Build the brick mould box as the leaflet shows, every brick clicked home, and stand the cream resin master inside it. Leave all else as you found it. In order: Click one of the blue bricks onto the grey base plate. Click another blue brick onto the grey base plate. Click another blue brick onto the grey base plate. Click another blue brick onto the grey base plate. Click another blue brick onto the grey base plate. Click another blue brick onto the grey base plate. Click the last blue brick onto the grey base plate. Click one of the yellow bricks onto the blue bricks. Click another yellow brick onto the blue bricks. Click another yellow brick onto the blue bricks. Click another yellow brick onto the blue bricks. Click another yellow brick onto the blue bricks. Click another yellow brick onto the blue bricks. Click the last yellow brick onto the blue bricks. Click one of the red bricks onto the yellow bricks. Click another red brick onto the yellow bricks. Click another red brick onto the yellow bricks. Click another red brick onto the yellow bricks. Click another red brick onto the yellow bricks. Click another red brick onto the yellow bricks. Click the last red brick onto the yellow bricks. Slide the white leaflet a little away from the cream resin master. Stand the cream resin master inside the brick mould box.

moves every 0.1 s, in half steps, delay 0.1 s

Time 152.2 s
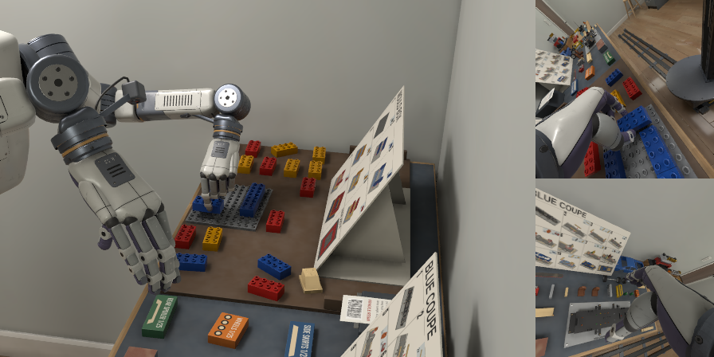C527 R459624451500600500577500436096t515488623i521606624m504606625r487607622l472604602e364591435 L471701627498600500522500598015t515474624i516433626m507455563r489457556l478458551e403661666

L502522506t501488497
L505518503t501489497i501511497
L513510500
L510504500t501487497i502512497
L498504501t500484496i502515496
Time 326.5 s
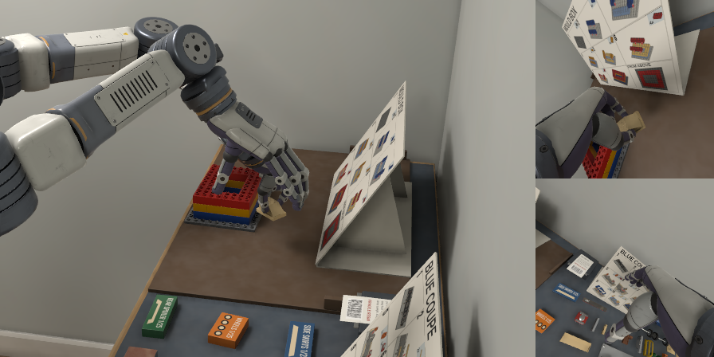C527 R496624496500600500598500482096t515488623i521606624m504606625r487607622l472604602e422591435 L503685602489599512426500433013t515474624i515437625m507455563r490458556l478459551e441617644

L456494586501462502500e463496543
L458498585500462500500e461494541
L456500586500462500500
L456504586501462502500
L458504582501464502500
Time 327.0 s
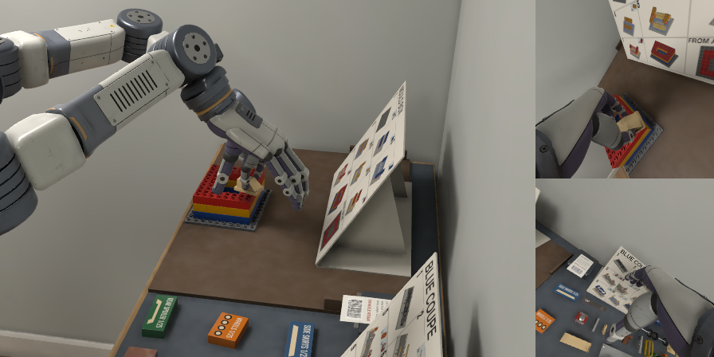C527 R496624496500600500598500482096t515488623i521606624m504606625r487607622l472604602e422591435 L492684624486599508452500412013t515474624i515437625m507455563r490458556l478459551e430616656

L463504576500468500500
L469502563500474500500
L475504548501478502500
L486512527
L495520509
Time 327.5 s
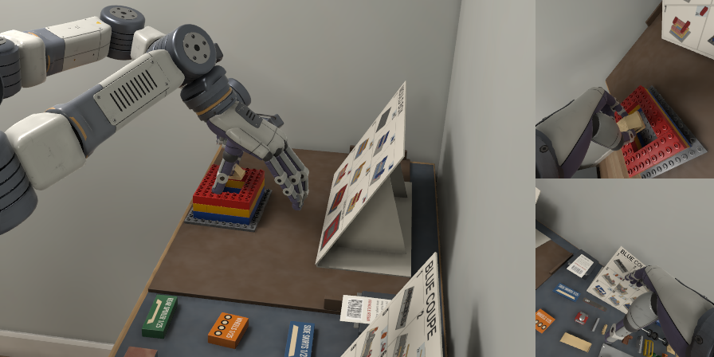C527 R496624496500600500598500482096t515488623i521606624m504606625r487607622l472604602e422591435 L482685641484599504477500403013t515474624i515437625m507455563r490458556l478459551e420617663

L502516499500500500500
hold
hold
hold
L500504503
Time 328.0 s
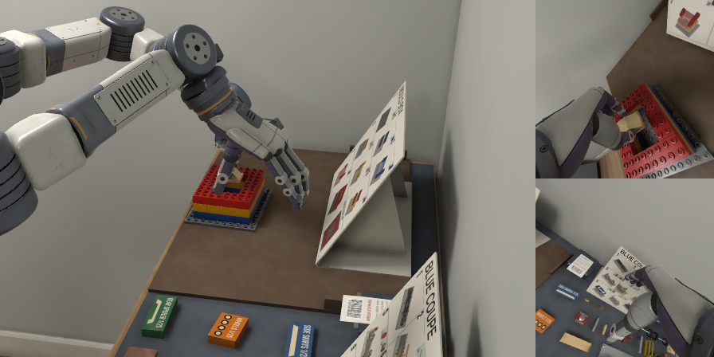C527 R496624496500600500598500482096t515488623i521606624m504606625r487607622l472604602e422591435 L482687642483599504479500402013t515474624i515437625m507455563r490458556l478459551e420617663

L500508503500502500500
L500520503
L501530502
L501542502e508508494
L500548500e509510492
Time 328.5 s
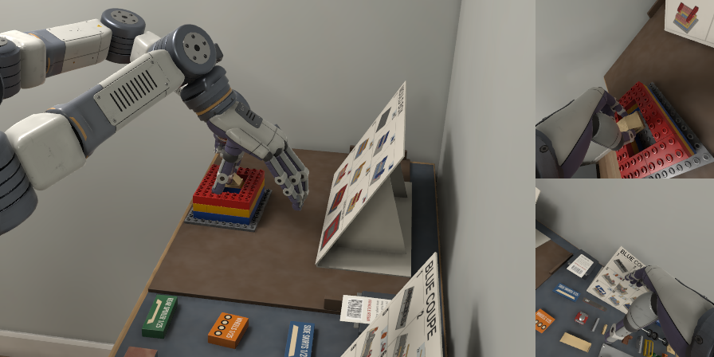C527 R496624496500600500598500482096t515488623i521606624m504606625r487607622l472604602e422591435 L482692643483598504478500402013t515474624i515437625m507455563r490458556l478459551e420618663

L500546500e508510494
L500540500e509510492
L502528499
L499520498
L500514500
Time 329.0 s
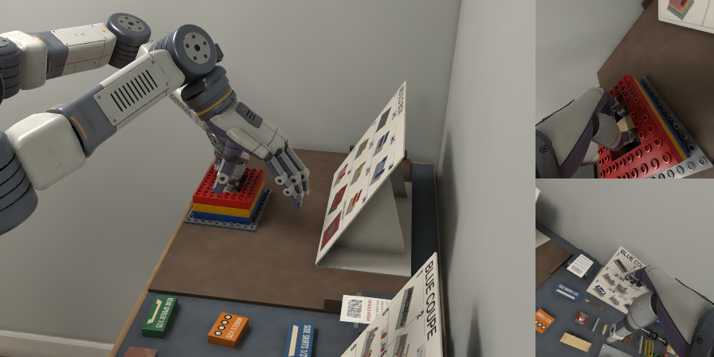C527 R496624496500600500598500482096t515488623i521606624m504606625r487607622l472604602e422591435 L482702643483598504478500402013t515474624i515437625m507455563r490458556l478459551e423621661

L500510500t501484496i502514496r500499500
L500506500t500495499i501505499
Lt500501500i500499500r500501500
Lt500504500i500497500r500501500
Lt500505500i500496500
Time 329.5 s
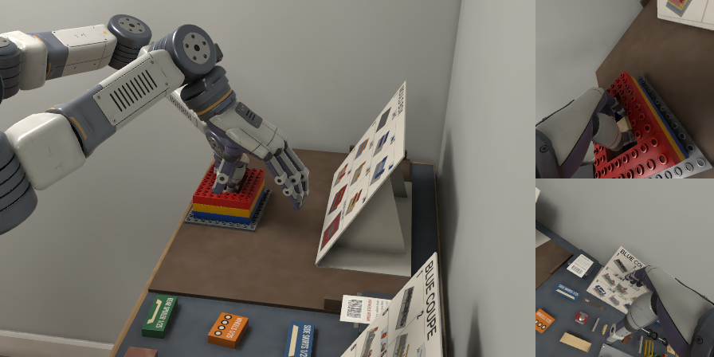C527 R496624496500600500598500482096t515488623i521606624m504606625r487607622l472604602e422591435 L482704643483599504478500402015t515475624i515435626m507455563r490458556l478458551e423622661

Lt500507500i500492500m500501505r500500503l500500503
Lt500503500m500501506r500501504l500501503
Lt500501500i500496500m500500506r500501508l501502506
Lt500499500m500500506l500501504
Lt500499500m500500506l500500503
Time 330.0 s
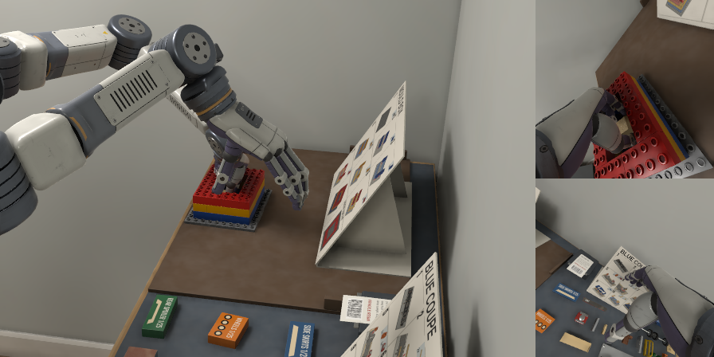C527 R496624496500600500598500482096t515488623i521606624m504606625r487607622l472604602e422591435 L482704643483599504478500402023t515480624i515427626m507456569r490460562l478460556e423622661

Lr500500502l500500502
Lr500500502
hold
Ll501500501
hold
Ll500501501
Ll500501501
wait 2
L500492500
L500482500
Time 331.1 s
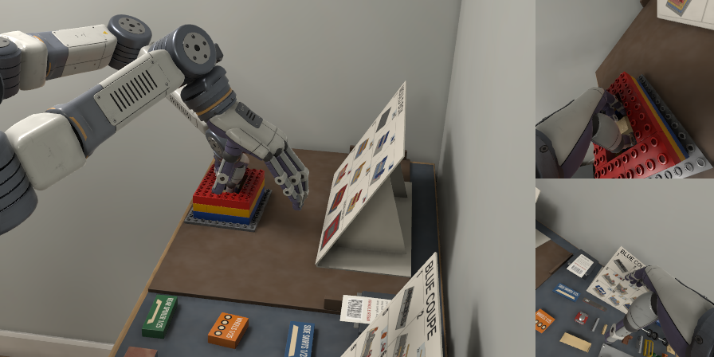C527 R496624496500600500598500482096t515488623i521606624m504606625r487607622l472604602e422591435 L482704643483599504478500402023t515480624i515427626m507456574r490460566l479461560e423622661

L500466500
L500454500
L500444500
L501438504499502498500t500505500i500494500
L502426524498514494500t500517500i500482500
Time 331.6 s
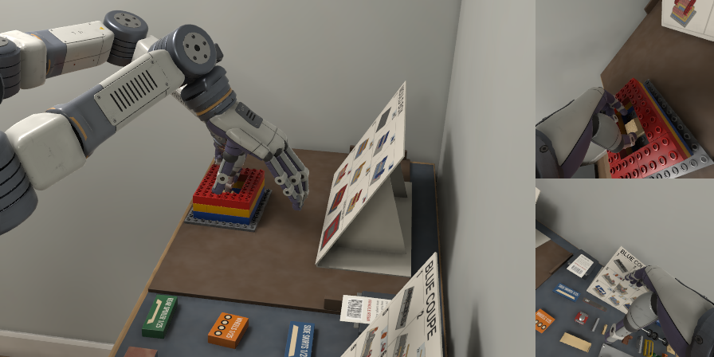C527 R496624496500600500598500482096t515488623i521606624m504606625r487607622l472604602e422591435 L482695643483599504478500402023t515480624i515427626m507456574r490460566l479461560e421619662

L505416547497526490500t500521500i500479500
L506406562496534488500t500516500
L506406565494536487500
L507406563494536487500
L508412558493534488500
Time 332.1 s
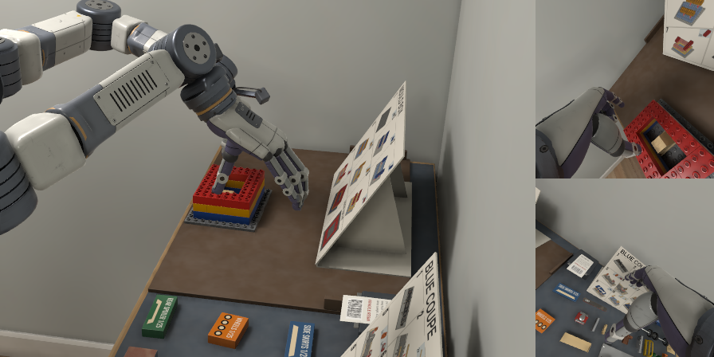C527 R496624496500600500598500482096t515488623i521606624m504606625r487607622l472604602e422591435 L483673654492600503458500409054t515500625i515406626m507456574r490460566l479461560e405614671

L506428546495528491500
L504446537497520493500
L502470522499512496500
L501490507499504498500
hold
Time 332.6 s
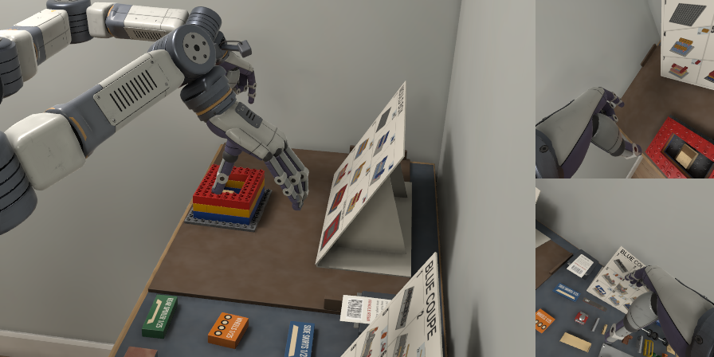C527 R496624496500600500598500482096t515488623i521606624m504606625r487607622l472604602e422591435 L484657665500600500439500421054t515501625i515405626m507456574r490460566l479461560e391613675

hold
hold
L500500500
hold
hold
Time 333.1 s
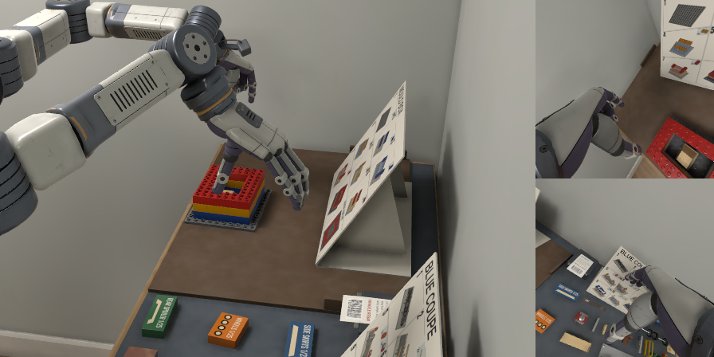C527 R496624496500600500598500482096t515488623i521606624m504606625r487607622l472604602e422591435 L484657665500600500439500421054t515501625i515405626m507456574r490460566l479461560e391613675

hold
hold
hold
hold
hold
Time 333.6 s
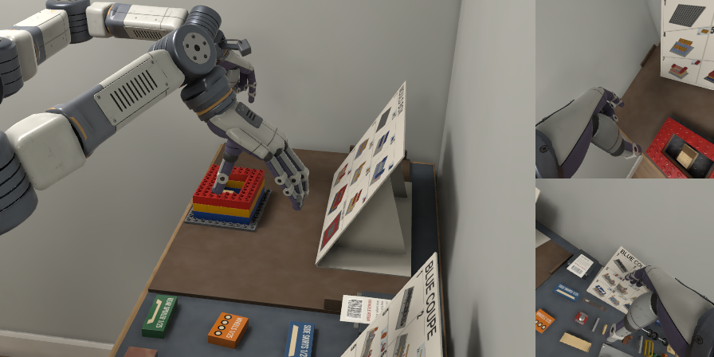C527 R496624496500600500598500482096t515488623i521606624m504606625r487607622l472604602e422591435 L484657665500600500439500421054t515501625i515405626m507456574r490460566l479461560e391613675

done
